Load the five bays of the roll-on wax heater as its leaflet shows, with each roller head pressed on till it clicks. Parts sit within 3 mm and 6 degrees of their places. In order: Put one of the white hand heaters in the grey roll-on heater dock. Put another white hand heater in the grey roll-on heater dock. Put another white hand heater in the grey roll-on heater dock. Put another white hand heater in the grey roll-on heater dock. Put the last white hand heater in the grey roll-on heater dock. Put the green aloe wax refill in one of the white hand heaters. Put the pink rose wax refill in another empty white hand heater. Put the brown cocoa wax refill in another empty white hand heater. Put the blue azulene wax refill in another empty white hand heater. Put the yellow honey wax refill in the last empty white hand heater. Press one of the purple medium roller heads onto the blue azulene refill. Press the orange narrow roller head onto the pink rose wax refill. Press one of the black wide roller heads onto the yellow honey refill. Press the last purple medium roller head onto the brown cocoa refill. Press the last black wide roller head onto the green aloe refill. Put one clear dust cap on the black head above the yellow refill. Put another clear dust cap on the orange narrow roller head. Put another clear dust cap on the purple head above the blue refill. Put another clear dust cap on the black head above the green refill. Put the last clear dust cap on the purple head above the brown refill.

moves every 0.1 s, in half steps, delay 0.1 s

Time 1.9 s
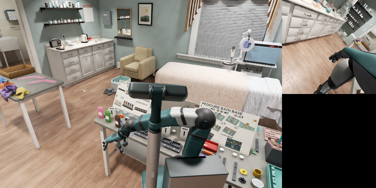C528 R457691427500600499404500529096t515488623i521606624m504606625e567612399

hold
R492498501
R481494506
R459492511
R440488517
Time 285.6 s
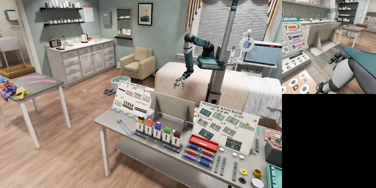C528 R609694646495580440400500508046t515505624i515588625m506544574e622569667

B446496558
B452497549
R498500502 B460498541
B468498534
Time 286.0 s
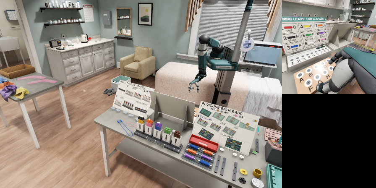C528 R640694630504580440400500493046t515505624i515588625m506544574e650569653

R496500501 B477498525
B486499515
R496500501
hold
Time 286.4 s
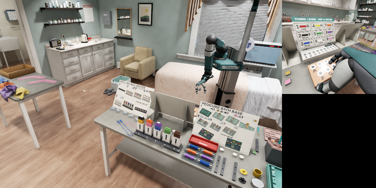C528 R650694627507580440401500488046t515505624i515588625m506544574e659569649

hold
hold
hold
hold
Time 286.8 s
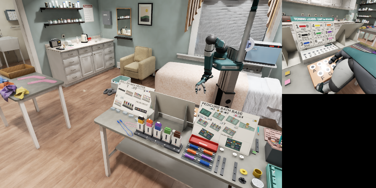C528 R650694627507580440401500488046t515505624i515588625m506544574e659569649

hold
hold
hold
R503502485500496500500
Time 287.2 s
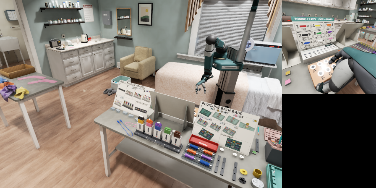C528 R650694626507580440401500488046t515505624i515588625m506544574e659569649

R506506464500492500500
R513512437500486500500
R521518413498482500500
R529520401498478500500
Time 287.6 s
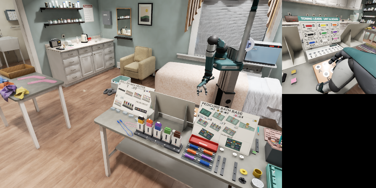C528 R653697615513579440402500479046t515505624i515588625m506544574e664570644

R534518398498478500500
R541518399500478498500
R547518400500478498500
R552518403498480500500
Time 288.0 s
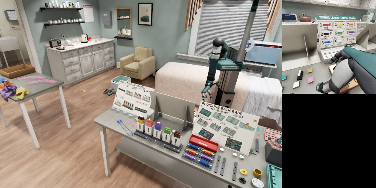C528 R661701594522579443407500464046t515505624i515588625m506544574e674573635

R556518407498480500500
R563518409498480500500
R565516411498480500500
R570516416500480498500
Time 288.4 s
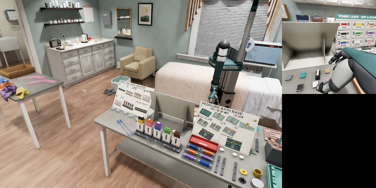C528 R674705575530578446413500451046t515505624i515588625m506544574e685578629

R573516420500482498500
R576516423498482498500
R580516425498482500500
R583516428498482500500
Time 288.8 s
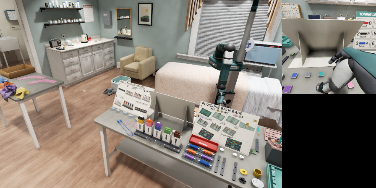C528 R690708559538578450420500439046t515505624i515588625m506544574e696584624

R585516432500482500500
R588516435500482498500
R591518439498484498500
R590524445498484498500
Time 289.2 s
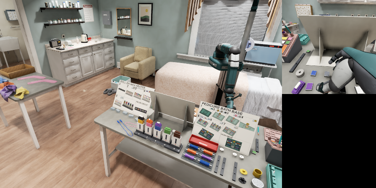C528 R708712545544577455429500430046t515505624i515588625m506544574e706591621

R581530453500486500500
R557532469500490500500
R532530484
R511518496498498500500
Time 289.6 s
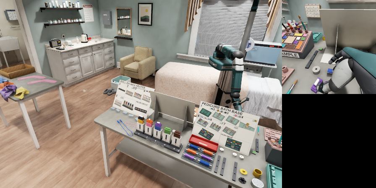C528 R721719538548577458434500425046t515505624i515588625m506544574e713600621

hold
R500500502
hold
B499500499
B491500493
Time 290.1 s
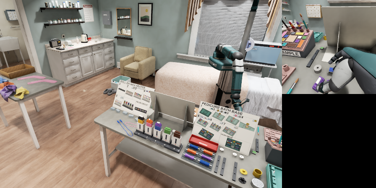C528 R721719538548577458435500424046t515505624i515588625m506544574e713601621

B477500482
R502500500 B462501465
B450503450
R498500500 B443504445
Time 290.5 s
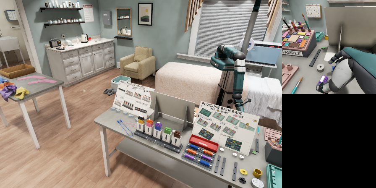C528 R725719539546577456432500427046t515505624i515588625m506544574e722601622

B441504446
B446504451
B455504459
B469503471
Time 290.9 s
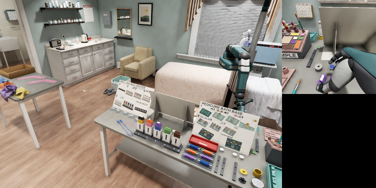C528 R726719540540577450422499437046t515505624i515588625m506544574e733601623

R496500501 B485503486
R500500500
hold
hold
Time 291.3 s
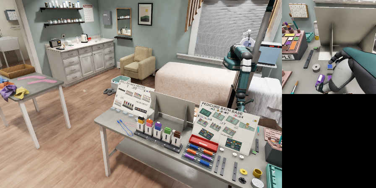C528 R725720541538577449420500440046t515505624i515588625m506544574e735601623

hold
hold
hold
hold
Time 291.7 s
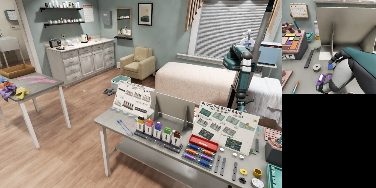C528 R726720541538577449420500440046t515505624i515588625m506544574e735601623

hold
R498514498505498503500 B500500500
R491528497507496507500
R489534496509494506500
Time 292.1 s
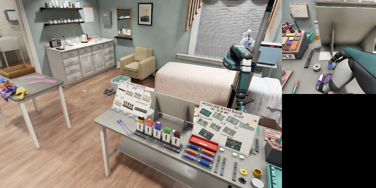C528 R725721541538578451421500439046t515505624i515588625m506544574e735604623

R489532496509494506500
R493520497507496505500
hold
hold
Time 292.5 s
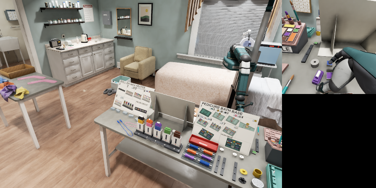C528 R724727540536582456423500436046t515505624i515588625m506544574e734608623

hold
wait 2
R503508495t500504500i500496500
R507516493500498500500t500511500i500489500m500500498
R512526488t500506500i500495500m499500500
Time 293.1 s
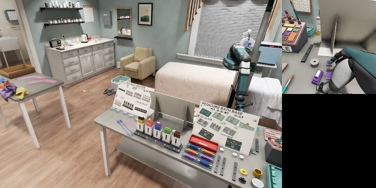C528 R724728539536582456423500436043t515507624i515586625m506544574e735610624

R513530483500498500500t500500501i500501500m500500501
R513534483500498500500t500497500i500503500
R512532486500498500500t500503500i500495500
R510528488500498500500t500504500i500494500
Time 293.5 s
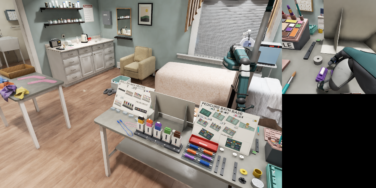C528 R727735536537582457424500435038t515510624i515584625m506544574e737619625

R508520490498498500500t500505500
R505510495t500507500i500495500m500500499
Rt500502500i500499500m499500500
Rt500505499i500493499m500500499
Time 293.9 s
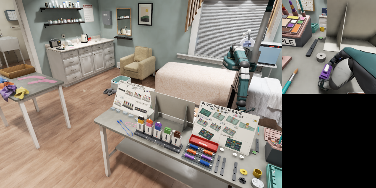C528 R728738534538582458425500434028t515517624i515576625m506544574e738623626

R500500500t500503500i500496500
Rt501513498i501487498m500500498
Rt502523495i503479495m500500497
Rt502526494i503476494m500500497
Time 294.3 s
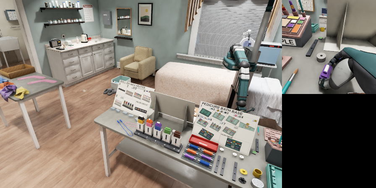C528 R728738534538582457425500434026t515518624i515574625m506544573e738623626

Rt502527493i503474493m500500497
Rm500500497
Rm500500497
Rm500500497
hold
R500496500m500500497
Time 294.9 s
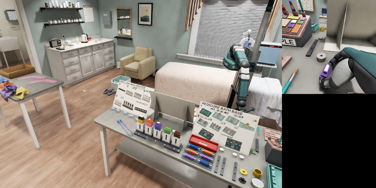C528 R728738534538582457425500434024t516519624i515574625m506544567e738623626

R500484500
R500466500
R500436500m500501498
R496412503
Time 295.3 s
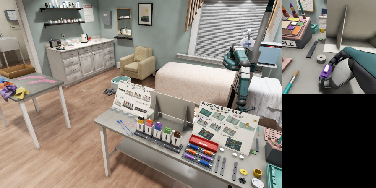C528 R728734534538582457425500434024t516519624i515574625m506544564e737615624

R480404514500504500500
R463414529502508500500
R439436546502512500500
R425462558502514500500
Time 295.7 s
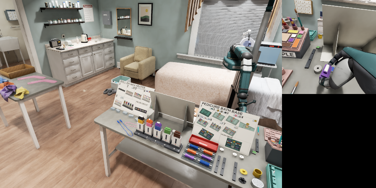C528 R723715538536582456423500437025t516519624i515574625m506545563e733595624

R419482568502516500500
R419492571500518500500
R420498577500518500500
R423500581502518500500
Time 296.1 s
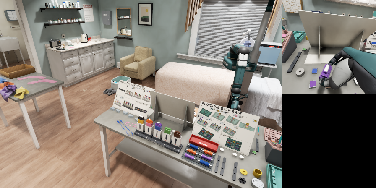C528 R706712552531582452416500446025t516519624i515574625m506545563e723589628

R425500583502518500500
R428500584500518500500
R432500587500518500500
R435500591500520500500
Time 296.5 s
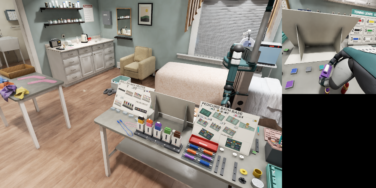C528 R690712569524582449409500458025t516519624i515574625m506545563e713585633

R440500594500520500500
R444500597502520500500
R447498599502520500500
R451498600500520500500
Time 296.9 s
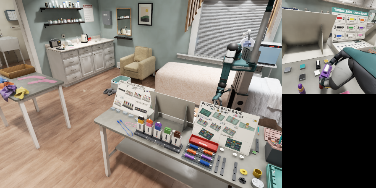C528 R678711588517583446404501471025t516519624i515574625m506545563e703582640

R457500601500520500500
R462500604502522500500
R466500606502522500500
R471500607500522500500
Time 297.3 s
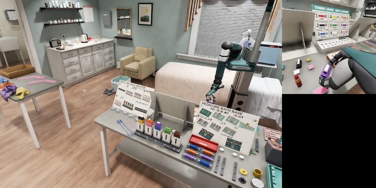C528 R669711608509583445401501486025t516519624i515574625m506545563e694581649

R477500608500522500500
R481500609500522500500
R488498612500524500500
R494500611502524500500
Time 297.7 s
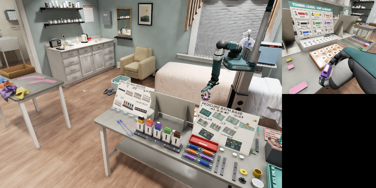C528 R664711631500583444400501502025t516519624i515574625m506545563e685581659

R499500610502524500500
R504500603500522500500
R506500580500518500500
R506500554500512500500
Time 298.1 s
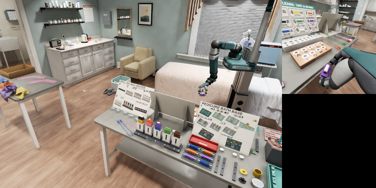C528 R664711652491583445402501519025t516519624i515574625m506545563e679583670

R503500526500506500500
hold
R498500502
hold
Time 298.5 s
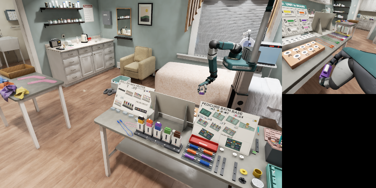C528 R664711657488583445403501523025t516519624i515574625m506545563e678584672

hold
hold
B501500500
B504500499
B509500498
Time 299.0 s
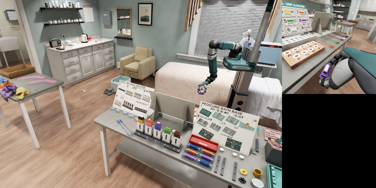C528 R664711657488583445403501523025t516519624i515574625m506545563e677583672

B513500496
B518500494
B523500492
B528500491
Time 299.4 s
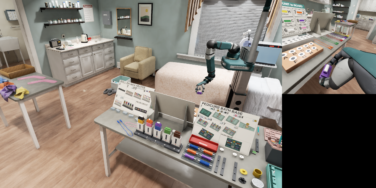C528 R656711659488583445403501524025t516519624i515574625m506545563e670583675

B532500490
B536499489
B540499488
B544499488
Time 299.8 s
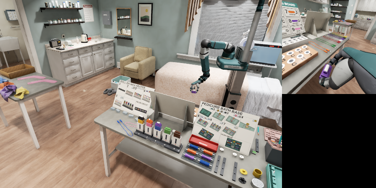C528 R641711666486583446404501527025t516519624i515574625m506545563e654583681

B548499488
B552499487
B556499486
B559499485
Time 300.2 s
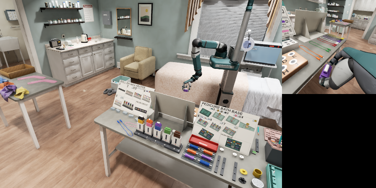C528 R618711675484583446405501531025t516519624i515574625m506545563e633583690

B562499484
B565499484
B567499483
B569499482
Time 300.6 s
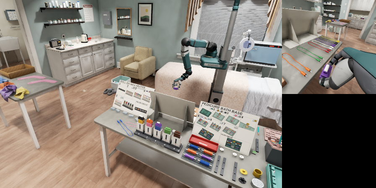C528 R591711689481583447406501535025t516519624i515574625m506545563e606583702

B571499481
B574499480
B575498480
B577498479
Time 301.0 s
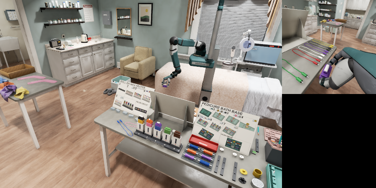C528 R561711705478583448409501540025t516519624i515574625m506545563e577583718

B578498480
B578499481
R500500502500500500500 B579499481
B579498479
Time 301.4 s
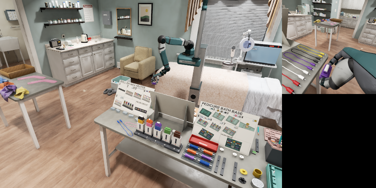C528 R530711725476583450411501546025t516519624i515574625m506545563e546583737

B579498478
B579498480
B579499481
R500500500 B577499480
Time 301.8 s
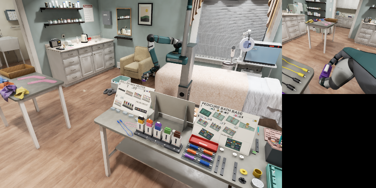C528 R499711747472583451414501551025t516519624i515574625m506545563e517583758

B575498480
B574498480
B573499482
R500500500 B570499483
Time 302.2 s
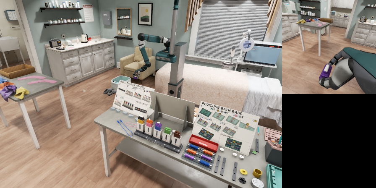C528 R472711769470583453417501556025t516519624i515574625m506545563e490583779

B567499481
B566499482
B563499484
B560499484
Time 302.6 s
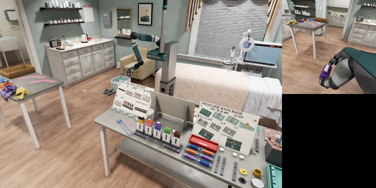C528 R449711790467583455420502560025t516519624i515574625m506545563e468583799

B556499485
B553499486
B549499488
B546499489
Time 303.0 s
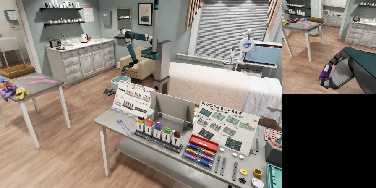C528 R431711808466583456423501563025t516519624i515574625m506545563e450583816

B541499490
B537499491
B533500493
B529500494
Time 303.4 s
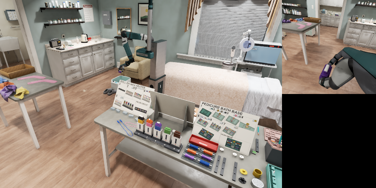C528 R419711821464583457425502566025t516519624i515574625m506545563e438583829

B524500493
B520500493
B515500495
B510500497
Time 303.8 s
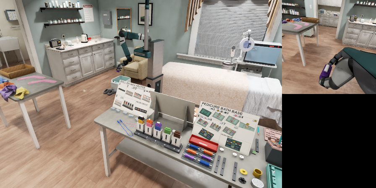C528 R412711829464583458426502567025t516519624i515574625m506545563e431583836

B505500498
hold
hold
hold
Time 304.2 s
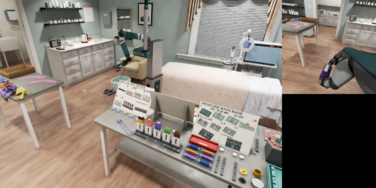C528 R411711829464583458426501567025t516519624i515574625m506545563e430583837

hold
B500500501
B502500505
B505500512
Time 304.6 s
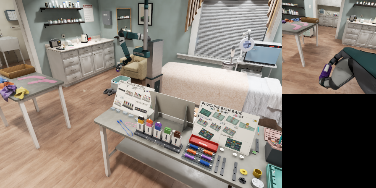C528 R411711829464583458425501567025t516519624i515574625m506545563e430584837

B509500521
B513500530
R500500498 B517501539
B520501548
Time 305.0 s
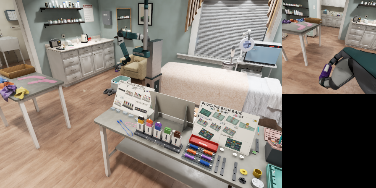C528 R407711823467583455420501561025t516519624i515574625m506545563e425584832

B523501555
B527501561
B530502567
B532502573
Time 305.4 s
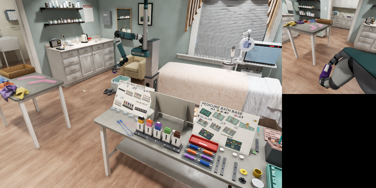C528 R399711809475583450411501546025t516519624i515574625m506545563e416583821

R500500498 B533502578
B535503581
B536503585
B537503586
